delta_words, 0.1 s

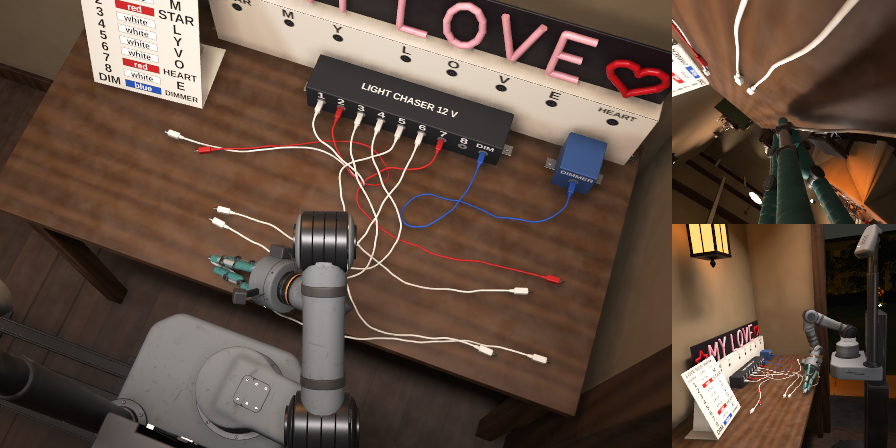R -247 1483 493, -74 53 42, 47 85 -25, 16. Base. Camera 1522, -1 93 36, 100 1 0

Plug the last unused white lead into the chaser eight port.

R right 27 up 28 away 14 tipaway 0 close 7 B500500500
